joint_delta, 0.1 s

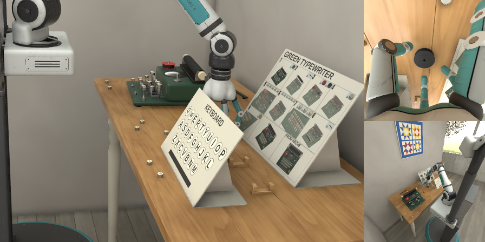R joints 27 44 93 0 42 25, 575 -263 37, 0 0 -100, 61 -79 0, 85, tips 0 -51 147, 113 -36 129, 30 41 147, -30 41 147, -111 -36 131. Torso joints 669. Base. Camera 29 -1715 580, 27 90 -33, 96 -27 7

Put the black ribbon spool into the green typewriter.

R500514497500489500492t500505500i501500499m497496500r503495500l498499498 B500500500
